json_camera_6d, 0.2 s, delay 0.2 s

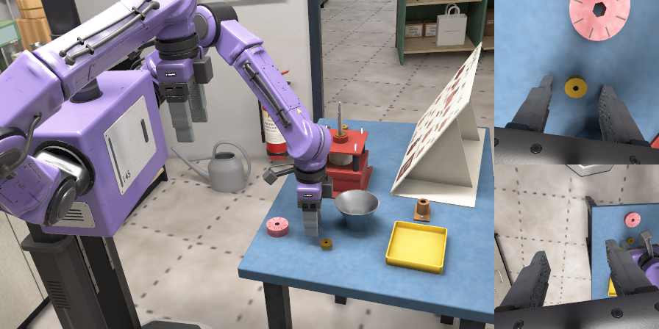R -93 -68 827, 11 86 49, 22 -51 83, 66. L 149 132 1102, 11 86 50, 22 -51 83, 54. Base. Camera 710, -11 -86 -50
{"right": {"position": [-0.093, -0.068, 0.827], "rotation": [-0.969, -0.015, 0.247, 0.220, -0.507, 0.833], "gripper": 0.066}, "left": {"position": [0.149, 0.132, 1.102], "rotation": [-0.968, -0.018, 0.250, 0.224, -0.508, 0.832], "gripper": 0.054}, "base": [0.000, 0.000, 0.000]}

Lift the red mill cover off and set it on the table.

{"right": {"position": [-0.093, -0.068, 0.827], "rotation": [-0.969, -0.014, 0.247, 0.220, -0.507, 0.833], "gripper": 0.066}, "left": {"position": [0.156, 0.059, 1.087], "rotation": [-0.909, -0.193, 0.368, 0.414, -0.497, 0.762], "gripper": 0.054}, "base": [0.000, 0.000, 0.000]}
